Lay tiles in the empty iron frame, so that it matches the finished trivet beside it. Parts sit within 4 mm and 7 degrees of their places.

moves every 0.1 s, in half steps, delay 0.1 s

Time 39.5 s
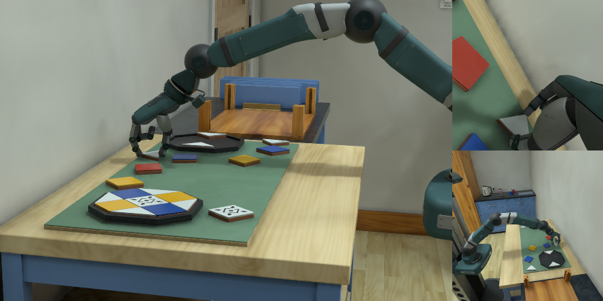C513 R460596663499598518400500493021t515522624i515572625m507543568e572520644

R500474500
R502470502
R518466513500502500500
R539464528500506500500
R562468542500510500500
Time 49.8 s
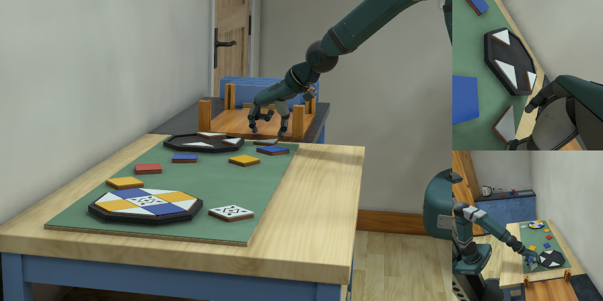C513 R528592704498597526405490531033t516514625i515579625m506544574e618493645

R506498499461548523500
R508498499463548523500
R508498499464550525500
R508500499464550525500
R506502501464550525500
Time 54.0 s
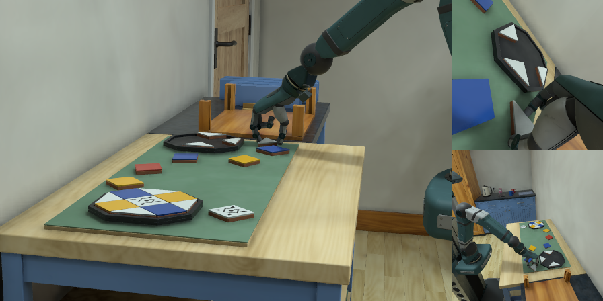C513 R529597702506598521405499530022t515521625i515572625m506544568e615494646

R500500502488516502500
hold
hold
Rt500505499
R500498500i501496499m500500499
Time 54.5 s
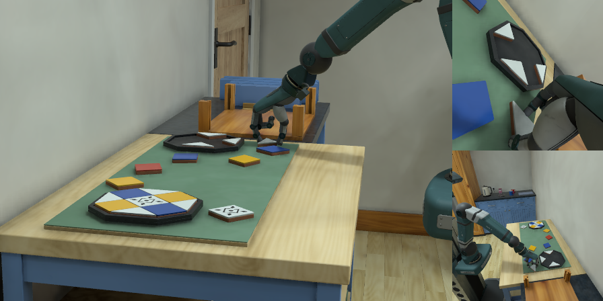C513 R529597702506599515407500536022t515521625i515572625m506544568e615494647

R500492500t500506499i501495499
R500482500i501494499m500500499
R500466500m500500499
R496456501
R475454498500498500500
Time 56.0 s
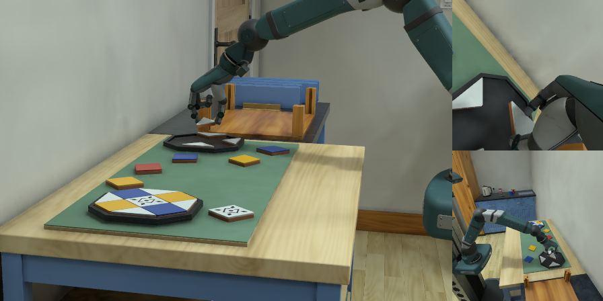C513 R488585700504599515403501523021t515522624i515572625m506544567e592506654

R440520494
R461520495500498502500
R475518498
R488512500
hold
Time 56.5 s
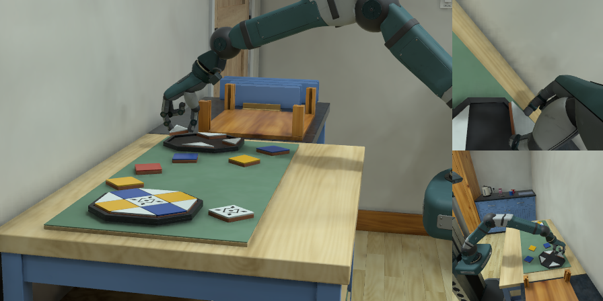C513 R474590699503599515402500520021t515522624i515572625m506544567e581516656

hold
Rt501506499
R500500500
R500502500498502500500
R500504500496506501500
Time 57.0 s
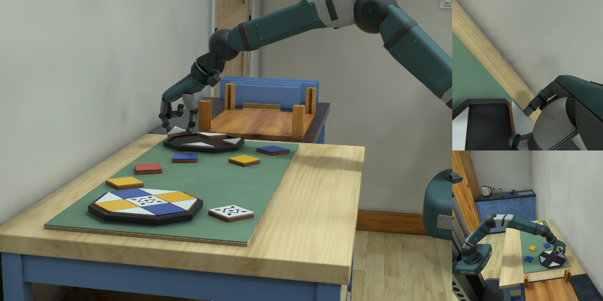C513 R474590699503599515402500520021t515522624i515572625m506544567e580516656

R500506502
R500510502
R502512500
R500512500t501504500i500496500
R500506500t500501500i500499500
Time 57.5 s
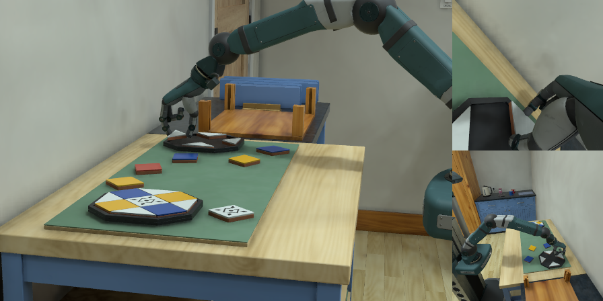C513 R474593699503599513403500522021t515522624i515572625m506544567e580516657

Rt500499500i500501500
Rt500497500i500503500
Rt500495500i500505500
Rt500491500i500508500m500500503
Rt500493500m500500505
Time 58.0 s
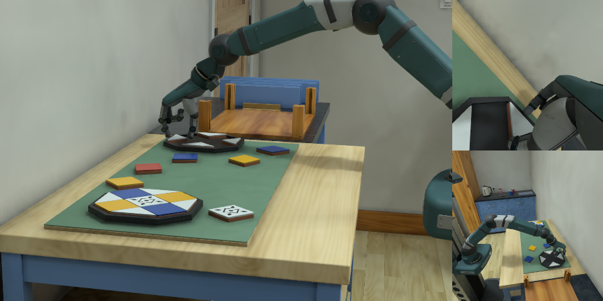C513 R474593699503599513403500522027t515518625i515576625m506544567e579517657

Rm500500506
hold
Rm500500503
hold
R496504501
R492506501
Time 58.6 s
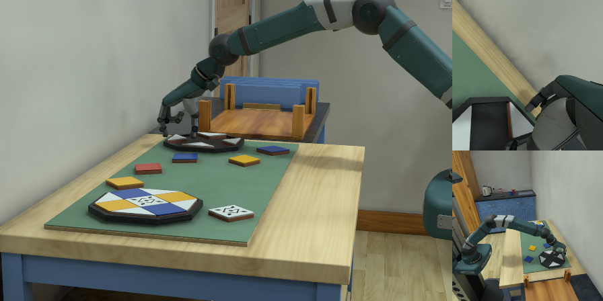C513 R474593699503599513403500522036t515512625i515581625m506544574e580517657

R490506502
R490502502
R492500501
R494500501
R500498500
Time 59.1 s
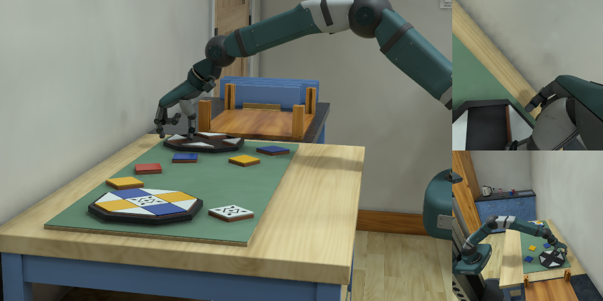C513 R471594700503599513403500522036t515512625i515581625m506544574e578519657

R504496499
R506498499
hold
hold
hold
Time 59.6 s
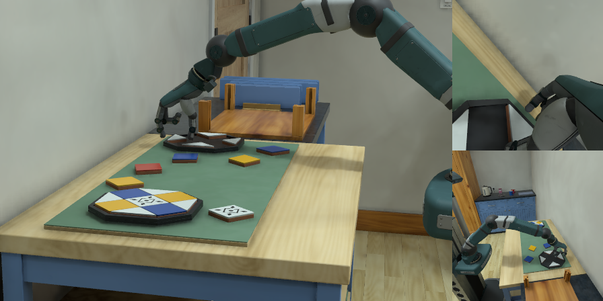C513 R472594700503599513403500522036t515512625i515581625m506544574e578518657

R500486500
R501472496t500495500i500506500
R504464477500498500500
R508470454500494500500
R512478427500490500500
R515488410498488500500
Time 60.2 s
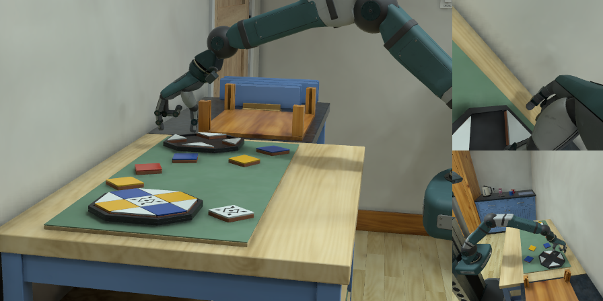C513 R473588695502599513402500521043t515507625i515587625m506544574e581515655

R518496402498488500500
R518500402498486500500
R516506404500486498500
R513510411498486498500
R509512425498490498500
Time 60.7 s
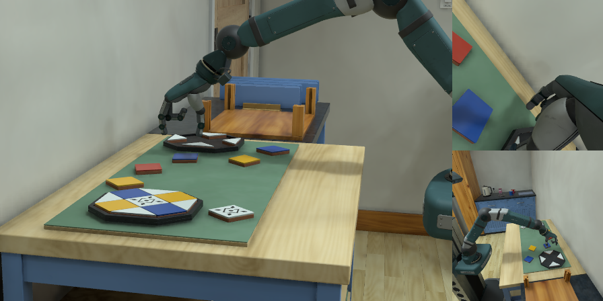C513 R477587672501599512400500509043t515507625i515587625m506544574e587507646

R509514444498492500500
R505516461
R503518473500496500500
R502512486
hold
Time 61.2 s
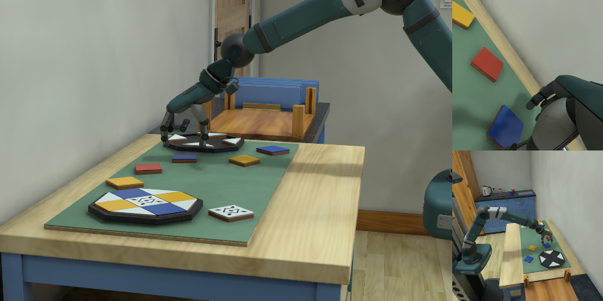C513 R479591659500599512400500502043t515507625i515587625m506544574e589505641

hold
hold
R500510500
R502520502
R502528502
R502524502t500506500i500494500
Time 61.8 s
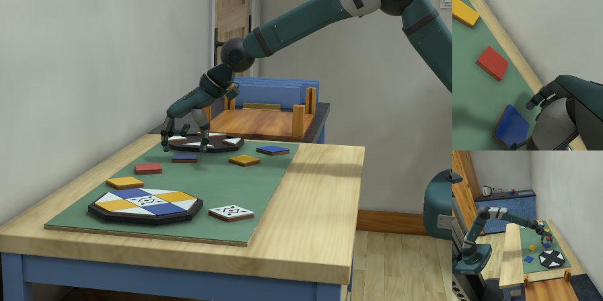C513 R479593658500599512400500502043t515507625i515587625m506544574e588506641

R502514500t500512500i500488500
R502506500t500501500i500499500
Rt500502500i500498500m500500498
R500500502498504500500m500500497
R499498504486518500500
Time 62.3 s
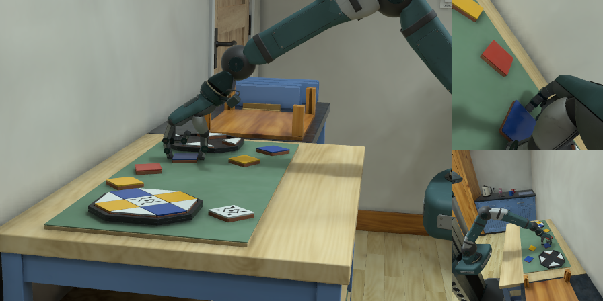C513 R480597658500599512400500502036t515512625i515582626m506544574e587506642

R501498506476534502500t500502500i500498500m500500498
R501500506470544505500t500503500i500497500
R503500506469546507500
R503500506469544511500
R503500506470544513500
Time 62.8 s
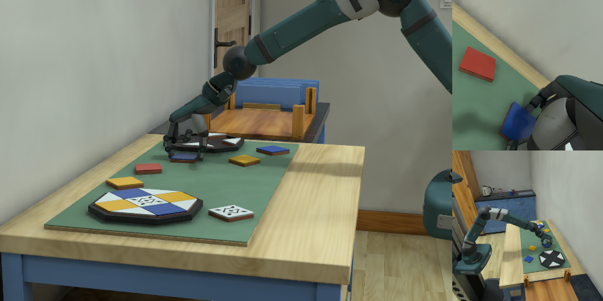C513 R480597659497600492405500530033t515513625i515580626m506544571e588506642

R505502505470542515500
R505502507471542519500
R507502507469540522500
R507502505470538525500
R507504503471536529500
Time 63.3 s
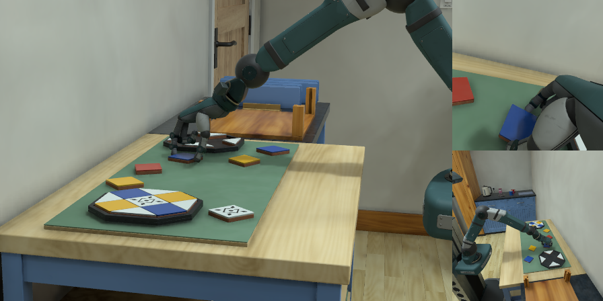C513 R480597659475592470423500564033t514514625i515580626m506544571e591504643

R507504503474530527500
R502502502495506505500
R498498498515484483500
R496498499515482483500
R498498500507492493500
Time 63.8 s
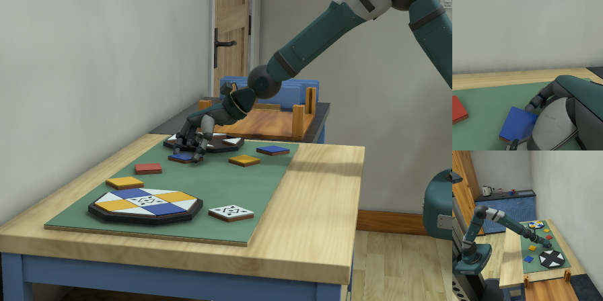C513 R480597659462585465432500573033t515514625i515580626m506544571e593503643

hold
hold
Rt500504499i500496499m500500499
Rt501506499i501494499m500500498
R500492500t501507499m500500497
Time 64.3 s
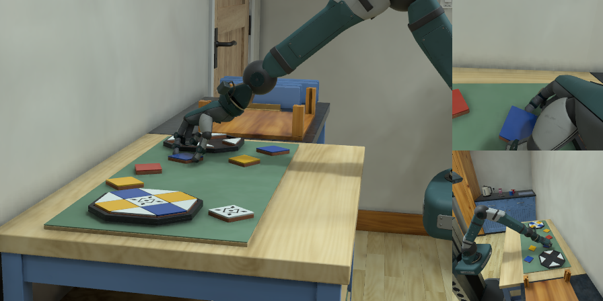C513 R480597659466588466430500571033t515514625i515579625m506544570e592503643

R500484500i501493500m500500497
R500474500m500500497
R501468504m500500497
R502464526502504500500
R503464554502508500500
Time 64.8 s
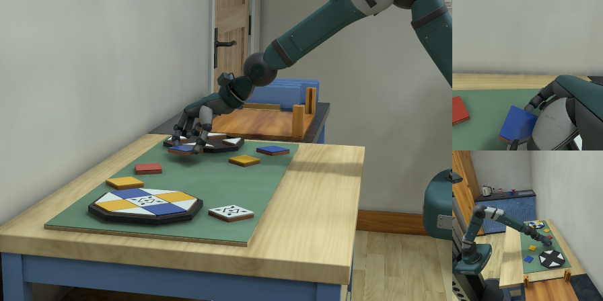C513 R480591660466588466430500571032t515514624i515579626m506544565e594502642

R502470583500514500500
R503480601500518498500
R504490609500518498500
R505496613502518500500
R505502613502518500500
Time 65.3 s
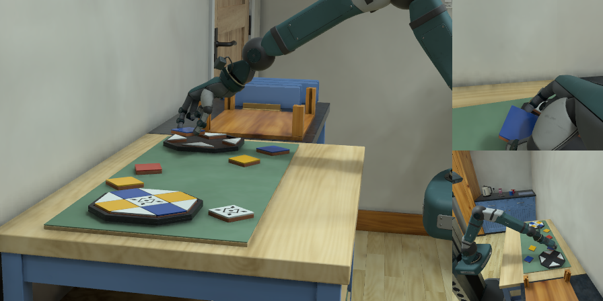C513 R481586682462588471440500580032t515514624i515579626m506544565e595503648

R504506609502516500500
R506510592500514500500
R504514572500510500500
R505518550502508500500
R503518532
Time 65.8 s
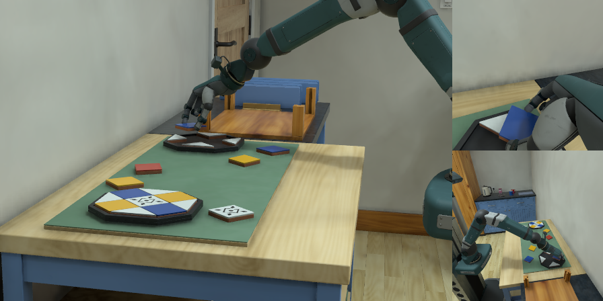C513 R481588705460588476450500586032t515514624i515579626m506544565e591507656

R503512518
hold
hold
hold
R502500500500502502500
R504502499
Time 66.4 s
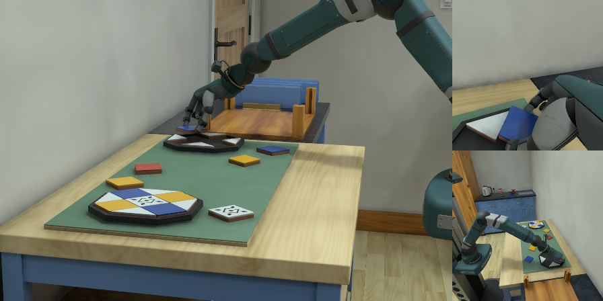C513 R482590708460589477451500587032t515514624i515579626m506544565e590509658

R502506500
R500510500
R500512500
R500512498t500505500i500495500m500501500
Rt500502500i500498500m500501500
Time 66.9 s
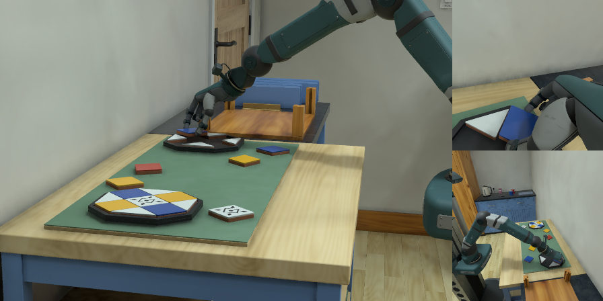C513 R482592708459588477451499587032t515514624i515579626m506544565e590509658

R500502500t500499500i500501500m500499500
R500500500500500500500t500497500i500503500m500499500
Rt500495500i500505500
R500500500m500500501
Rm500500505
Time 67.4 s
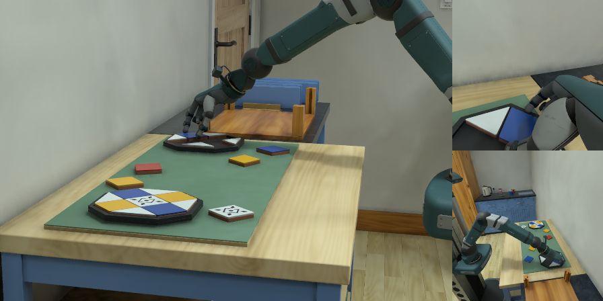C513 R482593708459588477451500587037t515511624i515582626m506544565e590509659

Rm500500506
Rm500500506
Rm500500505
hold
hold
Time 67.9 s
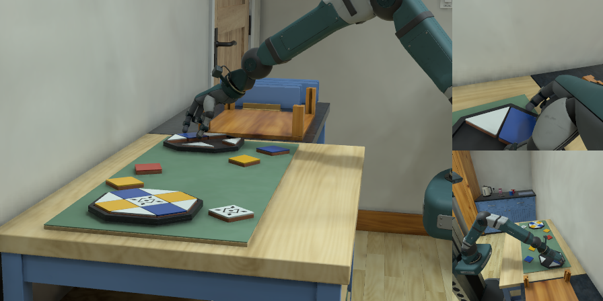C513 R482593708459588477451500587041t515508624i515585626m506543572e590509659

R500488500
R504476497t500498500i500503500
R520466488500498498500
R543466476501496496500
R565472464503496495500
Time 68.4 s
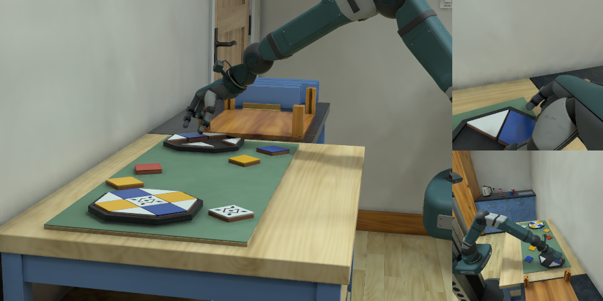C513 R483590707459588477451500587043t515507624i515587626m506543574e592507657

R582482456501496496500
R589490450501496496500
R590496448501496496500
R590502448501496496500
R591506450501496496500
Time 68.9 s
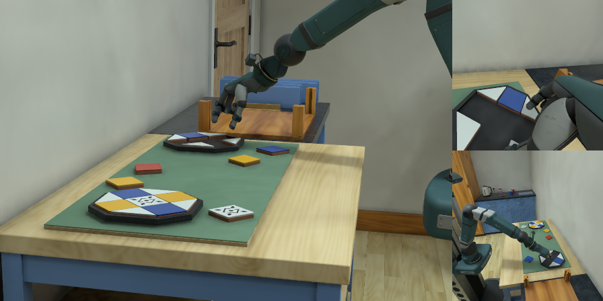C513 R504585696462590478448499585044t515507624i515588626m506543574e609497648

R587510451501496496500
R581514454501496494500
R566516460501496494500
R552518471501496496500
R533520480
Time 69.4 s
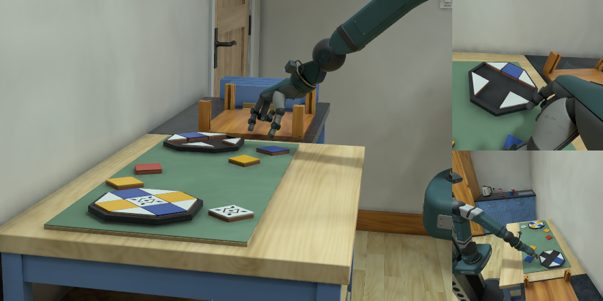C513 R525588685466591478445499584044t515507624i515588626m506543574e625492639

R520520488499498496500
R509514494
hold
hold
hold
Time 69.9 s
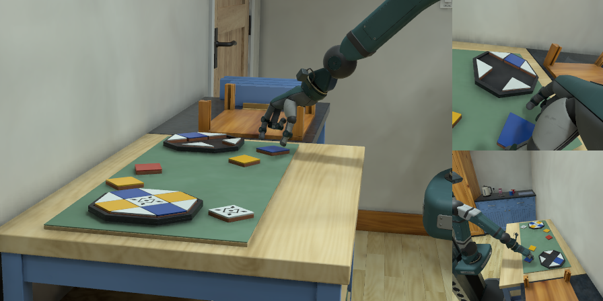C513 R530591682468592478444500583044t515507624i515588626m506543574e628491638

R500510500
R502520500502498500500
R502526500
R502524502
R502516502
hold
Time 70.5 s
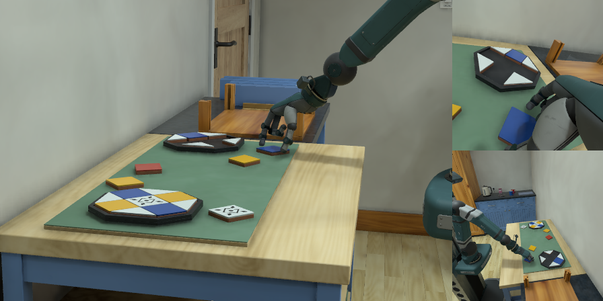C513 R530596682468592479443500582044t515507624i515588626m506543574e625492639

hold
Rt500506500i500496500
Rt500512500i500490500
Ri500490500
Rt500501500i500500499
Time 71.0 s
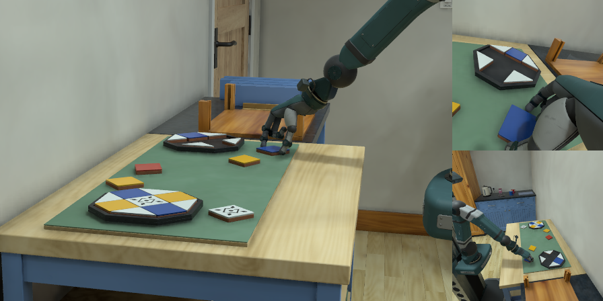C513 R531597682468592479443499582033t515514625i515581626m506543574e625492639

Ri500501500m500500499
Rt500501500i500498500m500500498
R500500500498502500500m500500497
R502500500493512509500t500503500
R504502501489520518500
R506502501486526525500i500498500m500500499
R504502501486524525500
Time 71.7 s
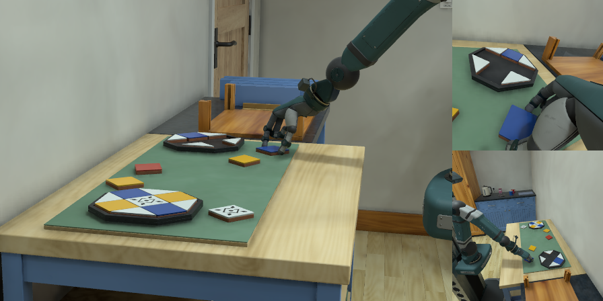C513 R531597682461589478450500586033t515514625i515581626m506543571e625492639

R502502500494512513500i500497500
R500500500502498500500
R500500500503494493500
hold
R500500500
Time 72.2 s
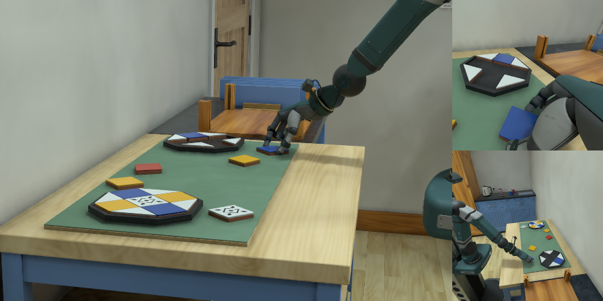C513 R531597682452585477457500590033t515514625i515580626m506543570e625492639

hold
Rt500505499i500496499
Rt500507499i501494499m500500498
R500498500m500500497
R500492500i501493500m500500497
R500484500m500500497
R500476500
R496470501
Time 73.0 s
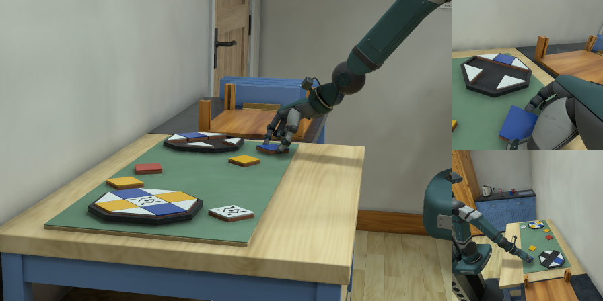C513 R531595682452585477456500590032t515515624i515580625m506543567e626491638

R476468504500498500500t501507499m500501499
R452470506500496500500
R426480509500494500500
R411486511500494500500
R407494512500494500500
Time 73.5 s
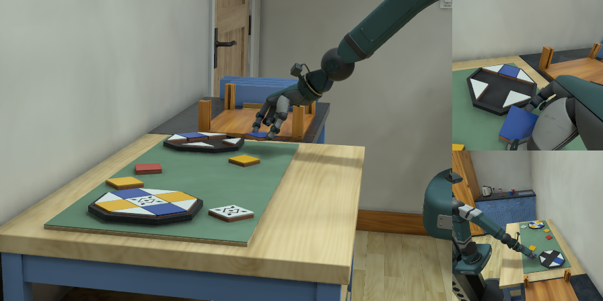C513 R522588683453585476454500589032t515515624i515580626m506544565e624492639

R412500509500494502500
R426506507500494502500
R442508506
R462512504
R476512504
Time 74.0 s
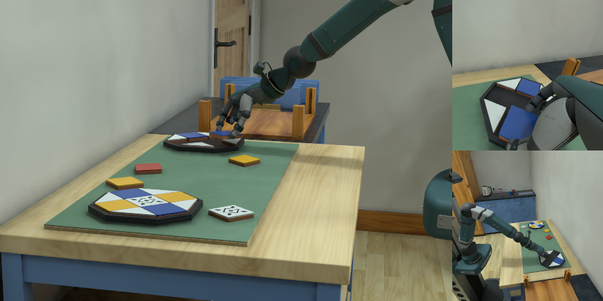C513 R502589685455585473450500586032t515515624i515580626m506544565e609496645

R488510502
hold
hold
hold
R502502502498502502500
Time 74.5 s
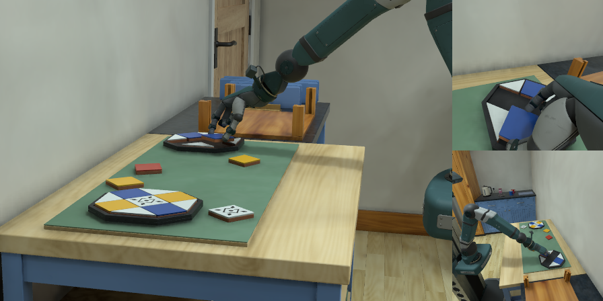C513 R498590686454585473449500586032t515515624i515580626m506544565e606498647

R505504503499504504500
R503506504499504504500
R500510502
R500512500
R500512500t500505500i500495500
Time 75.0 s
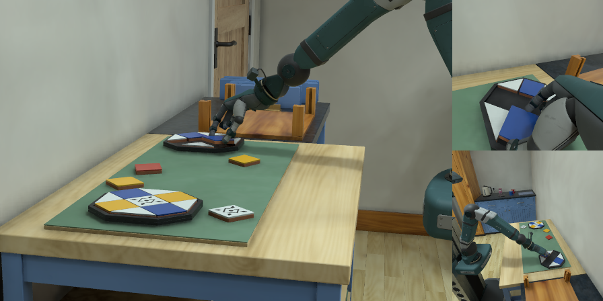C513 R499592686452583473451500587032t515515624i515580626m506544565e605498647

Rt500502500i500498500
Rt500499500i500501500
Rt500497500i500503500
Rt500495500i500505500
Rt500495500i500503500m500500501
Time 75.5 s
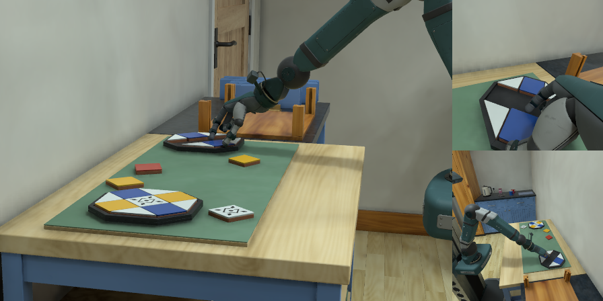C513 R498593686452583473451500587035t515513624i515582626m506544565e604498647

Rm500499505
Rm500500506
Rm500500506
Rm500500504
Rm500500503
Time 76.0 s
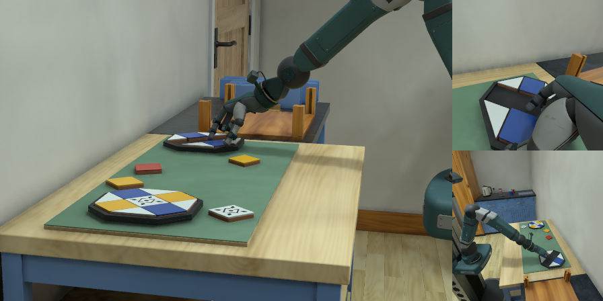C513 R499593686452583473451500587040t515509624i515585626m506544572e604498647

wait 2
R500490500
R502478498502498500500t500498500i500503500
R501474492517482493500
R501478484532464484500t500498500
R505484473541454481500
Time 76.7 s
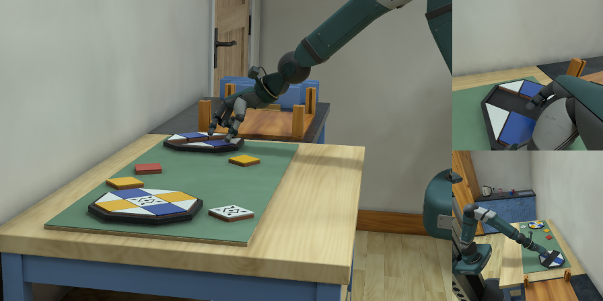C513 R499590686454585475447497585043t515508624i515587626m506544574e606497646

R510486462542452483500
R514490453540452485500
R517492446540452485500
R520496442540450485500
R520498440540450485500
